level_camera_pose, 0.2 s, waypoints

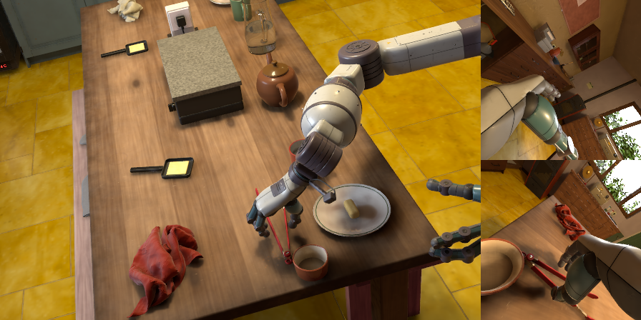R -73 1111 1124, -3 98 21, -99 0 -14, 50, tips 21 23 153, 30 93 155, 6 93 154. L 241 840 835, -99 -1 17, 17 -13 98, 119, tips 21 13 152, 30 -130 154, 6 -130 154. Camera 1153, -9 62 78, 99 15 0
R482778531497598521401500486050t500500500i500500500m500500500 L560710459401499517517487598119t500500500i500500500m500500500

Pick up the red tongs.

R482782531497598521401500486050m500501500
